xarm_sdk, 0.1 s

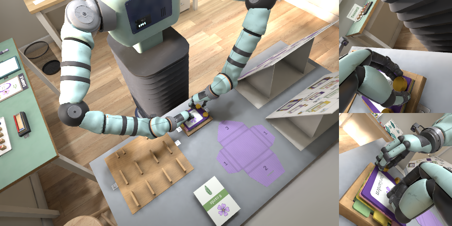R 386 -54 32, 4 42 -91, 8 90 42, 0, tips 18 37 68, 14 42 105, 5 37 63. L 356 27 37, 1 0 -100, 52 85 1, 28, tips 11 -18 104, 20 -58 105, 6 -59 106. Base. Camera 714 -304 819, -45 22 -86, 57 82 -9
right.set_servo_cartesian([386.0, -54.0, 32.2, 154.9, 0.1, 175.0])
right.set_gripper_position(0)
right.move_thumb(17.9, 37.2, 67.6)
right.move_index(14.2, 42.2, 105.2)
right.move_middle(5.2, 36.5, 62.5)
left.set_servo_cartesian([355.9, 27.5, 37.2, 179.6, 0.3, 148.7])
left.set_gripper_position(296)
left.move_thumb(11.4, -17.9, 104.3)
left.move_index(20.5, -58.1, 105.5)
left.move_middle(5.6, -59.1, 105.5)
base.move(0.0, 0.0, 0.0)

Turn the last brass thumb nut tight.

right.set_servo_cartesian([385.5, -54.0, 29.9, 155.1, 0.1, 175.0])
right.move_thumb(18.2, 37.8, 67.7)
right.move_index(13.9, 45.1, 105.4)
right.move_middle(5.3, 36.3, 62.8)
left.set_servo_cartesian([355.6, 26.6, 37.6, 180.0, 0.4, 175.5])
left.set_gripper_position(373)
left.move_thumb(11.9, -15.2, 104.3)
left.move_index(20.4, -61.7, 105.4)
left.move_middle(5.6, -65.4, 104.9)
base.move(-0.1, -0.2, 0.0)
